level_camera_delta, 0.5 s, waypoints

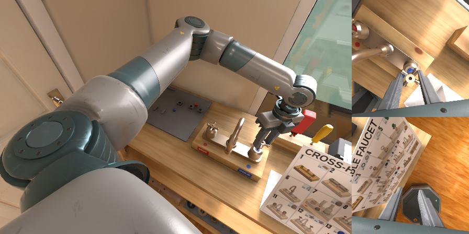R 486 399 -5, 0 100 0, -21 1 -98, 40. L 334 545 349, 0 100 0, 98 0 22, 38. Base. Head 47 48. Camera 705, 0 75 67, 100 0 0

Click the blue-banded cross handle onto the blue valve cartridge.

R500500500500500500500 L500513500500501500489 B500500500
